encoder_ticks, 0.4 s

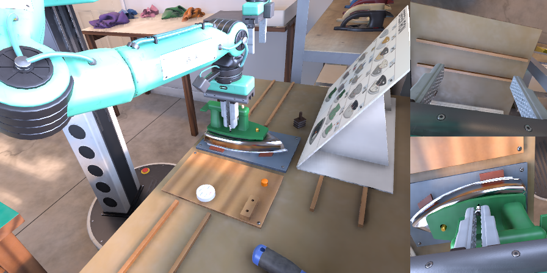R joints 34 46 -63 111 51 -86 -14, 455 -227 882, -1 1 -100, -94 34 1, 8. L joints 82 23 -105 102 -101 74 -118, 515 44 987, -1 0 -100, 33 94 0, 91. Torso joints 802. Base. Camera 528 -794 1254, -20 79 -58, 98 17 -11
2431,2577,1331,3314,2624,1066,1893,8,2979,2314,853,3210,896,2891,706,91,802,0,0,2048

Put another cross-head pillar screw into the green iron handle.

2426,2574,1329,3305,2621,1075,1889,0,2979,2314,853,3210,896,2891,706,91,802,0,0,2048
